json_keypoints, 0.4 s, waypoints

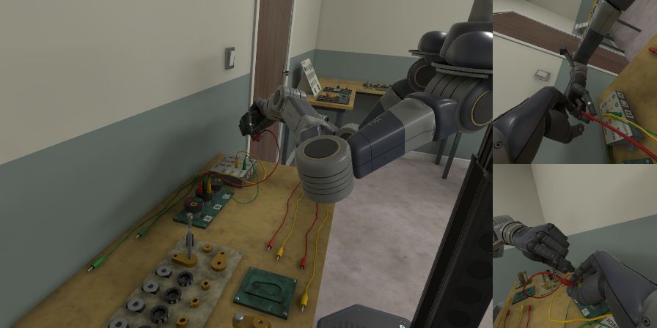R 557 -40 994, -35 82 -45, 70 55 46, 1, tips 15 35 124, 17 55 126, 7 45 63, -10 43 56, -22 42 51. L 552 -23 1025, 59 -18 -79, -15 94 -32, 8, tips 15 -31 125, 15 -64 126, 7 -43 74, -10 -40 66, -22 -39 60. Base. Camera 268 914 1333, 28 -87 -40, -94 -33 6
{"right": {"points": [598.9, -139.0, 1048.8, 549.9, -46.1, 989.7, 564.5, -34.7, 999.2], "thumb": [15.1, 34.7, 124.4], "index": [16.6, 55.5, 125.8], "middle": [6.7, 45.4, 62.6], "ring": [-10.3, 42.5, 55.6], "little": [-21.9, 41.7, 50.7]}, "left": {"points": [480.9, -1.9, 1119.4, 549.8, -9.9, 1020.5, 553.8, -35.9, 1029.4], "thumb": [14.9, -30.8, 124.7], "index": [15.3, -63.7, 125.6], "middle": [6.6, -43.3, 73.6], "ring": [-9.9, -39.9, 66.0], "little": [-21.6, -38.8, 59.6]}, "base": [0.0, 0.0, 0.000]}

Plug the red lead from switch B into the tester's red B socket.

{"right": {"points": [598.4, -139.1, 1049.0, 549.7, -46.0, 990.1, 563.7, -35.1, 999.2], "thumb": [17.6, 47.7, 120.4], "index": [18.5, 43.4, 121.6], "middle": [6.7, 44.5, 63.2], "ring": [-10.1, 42.4, 55.6], "little": [-21.3, 41.2, 51.2]}, "left": {"points": [459.5, -12.6, 1106.3, 530.8, -19.2, 1009.0, 535.0, -45.0, 1017.7], "thumb": [14.9, -30.5, 124.8], "index": [15.3, -63.8, 125.6], "middle": [6.5, -43.5, 73.2], "ring": [-10.0, -40.0, 65.6], "little": [-21.4, -38.8, 59.6]}, "base": [0.0, 0.1, 0.000]}
